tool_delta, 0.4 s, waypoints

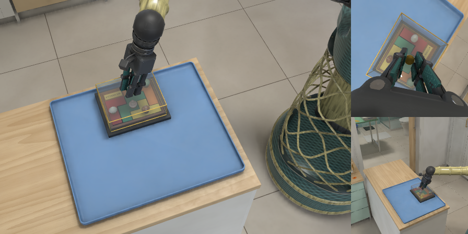R -140 1107 827, -28 94 -21, -58 1 81, 21. Camera 2034, 0 84 55, 100 0 0

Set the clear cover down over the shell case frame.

R499500502500500501525
